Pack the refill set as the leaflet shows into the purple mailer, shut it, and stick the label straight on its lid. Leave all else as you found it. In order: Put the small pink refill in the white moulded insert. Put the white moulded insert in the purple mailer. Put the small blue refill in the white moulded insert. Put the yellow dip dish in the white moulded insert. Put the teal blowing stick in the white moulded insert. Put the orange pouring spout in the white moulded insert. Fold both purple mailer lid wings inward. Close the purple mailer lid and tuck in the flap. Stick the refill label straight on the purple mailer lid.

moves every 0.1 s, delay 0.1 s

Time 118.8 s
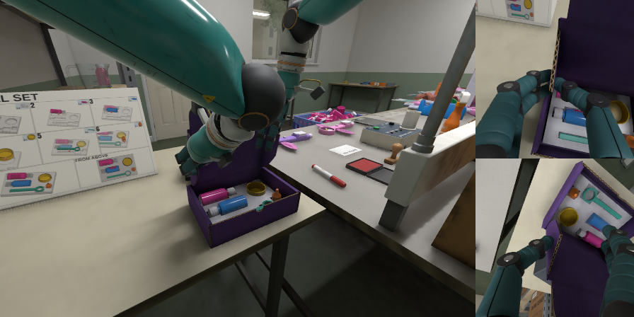C525 R528536367487599506457500410065t500490646i512572647m488574646e576448308 L483546342452565559577499564000t500505645i512492646m488491646e460470269 E480525

R499502497500497500500 L502502499503498501500
hold
R499501499
hold
R499501497
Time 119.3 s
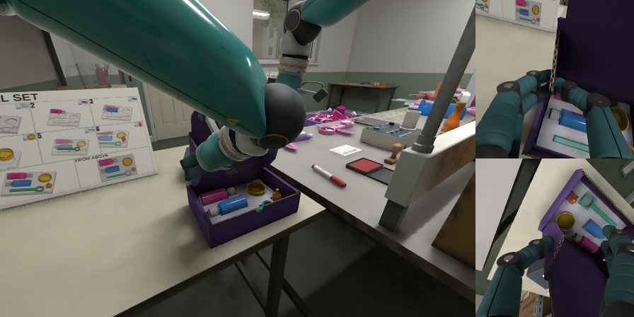C525 R528537365487599506462500407065t500490646i512572647m488574646e577448307 L484546342447560560573497568000t500505645i512492646m488491646e464473269 E480525

R499502491 L501502499502500501500
R499503486500497500500 L502503497505500502500
R501505486501490499500 L504505495508500504500
R503507489501485498500 L504507494509500505500
R505509491501483498500 L504508494510500505500
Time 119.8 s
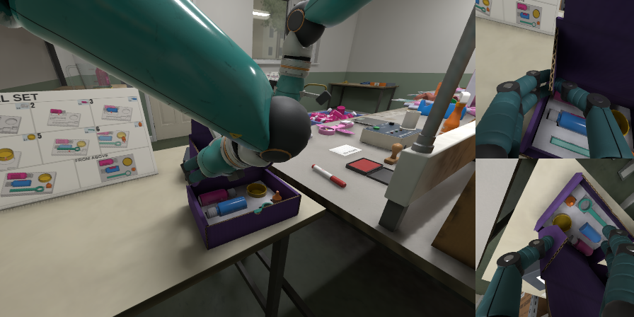C525 R529538360487599506468501405065t500490646i512572647m488574646e580446307 L485547340445554564573495568000t500505645i512492646m488491646e466474268 E480525

R504508492501485499500 L503507495509500505500
hold
R500501498500497500500 L501502500
hold
hold
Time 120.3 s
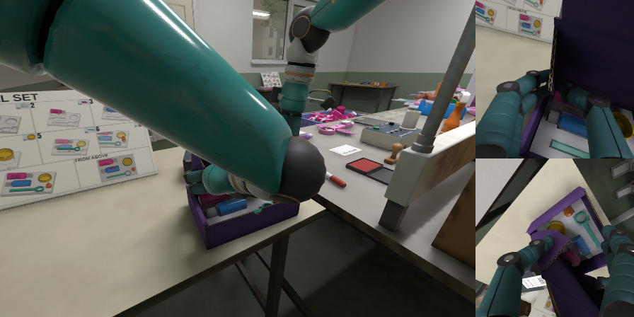C525 R531540357488599505487503401064t500491646i512572647m488574646e582447306 L486549338441543569573492568000t500505644i512492646m488491646e470478267 E480525

R501504497501495499500 L502504498504500502500
R503507494503490499500 L503508496509500504500t500478487i500519491
R504509492504488499500 L503510495511500505500
R503509492504489498500 L502510496511500505500
R503510493503490498500 L502510496510500505500
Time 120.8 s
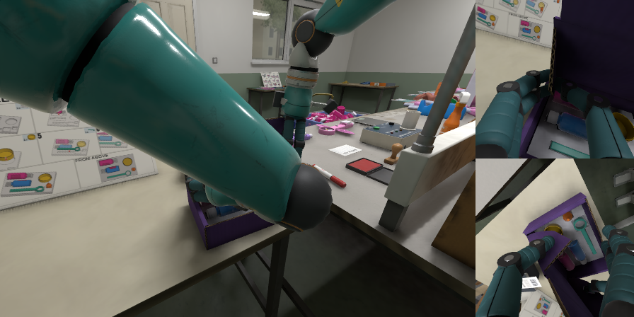C525 R532543356488599507498507400064t500491646i512572647m488574646e584446306 L487551337439532573574489567000t500505645i512492646m488491646e474483266 E480525

R503510494502492499500 L502510496510500505500
R504510494501494500500m500501500 L501511496511500505500
R503510495501496500500 L501511496510500505500
R502507497 L501508498506501503500
hold
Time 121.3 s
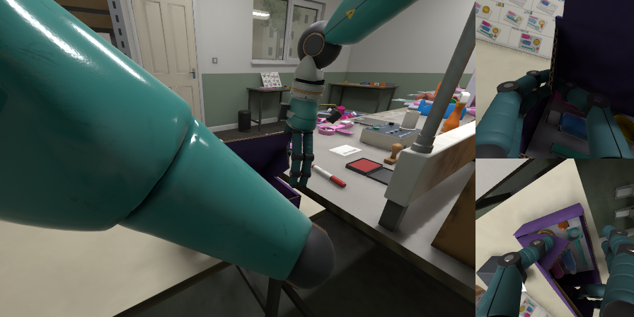C525 R534548352489599510511511401064t500491646i512572647m488575646e586447306 L487555335437512577575483564000t500505645i512492646m488491646e480495261 E480525

Rm500499501
hold
Rt500488500i500497499m500499500
R501499501t500477500i500489500
R502497502i500489500
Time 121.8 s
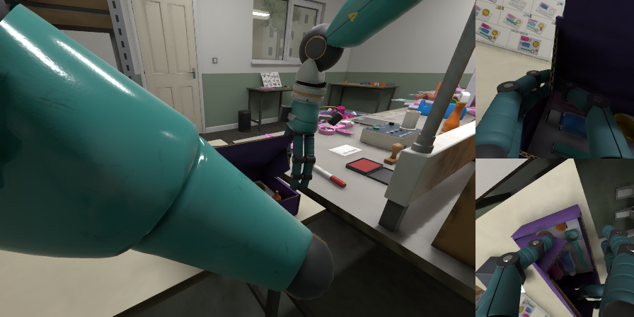C525 R534548352489599510511511401065t500490646i512571647m488574647e586447306 L488556335438510578576483563000t500505645i512492646m488491646e481497260 E480525

R503495503i500489500
R504496502i500489500
R505497502i500489500
R505496501i500489500
R509491498i500489500e506491496
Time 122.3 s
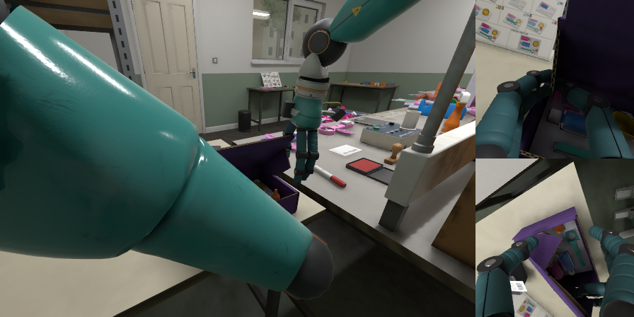C525 R536546353489599510511511401077t500469646i512552647m488574646e588446305 L488556335438510578576483563000t500505645i512492646m488491646e481497260 E480525

R512486494i500489500
R511480493i500489500 Li500519490
R508475494i500488500e516489491
R505472497t500501500i500498500m500499501e516493492
R501471499t500511497i500494499m500489503
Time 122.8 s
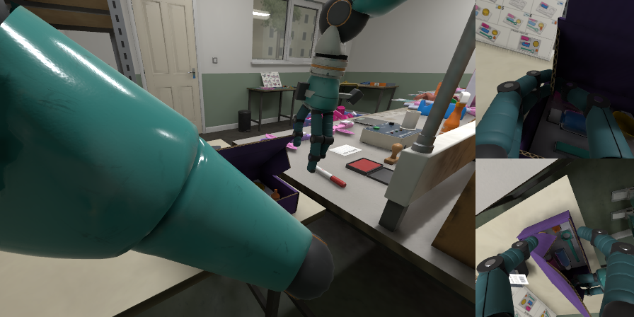C525 R541536350489599510511511401069t500468646i512536647m488574646e594440301 L488556335438510578576483563000t500505645i512492646m488491646e481497260 E480525

R496471495498498499500t500500499i500496500m500496500
R489470489497495498500t500498500i500495500m500490499
R476472485496492496500i500496500m500493498
R462475484494490495500m500491499
R451483487493488494500m500489500
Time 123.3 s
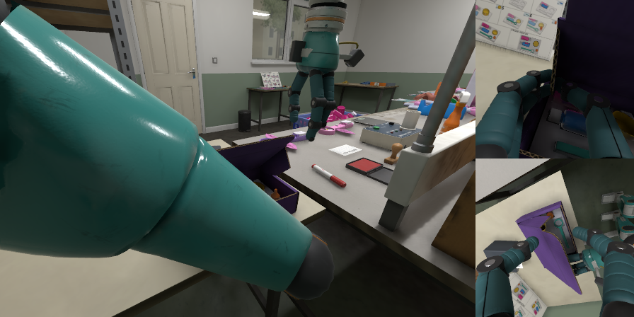C525 R534520345493600505520506402060t500469645i512531647m488561647e595434299 L487556335438510577576483563000t500505645i512492646m488491646e481497260 E480525

R447493491493488494500m500488500
R448502497493488494500m500488500
R451508503494489495500m500489500
R460512505495491497500m500488500
R471512504496493498500m500488500
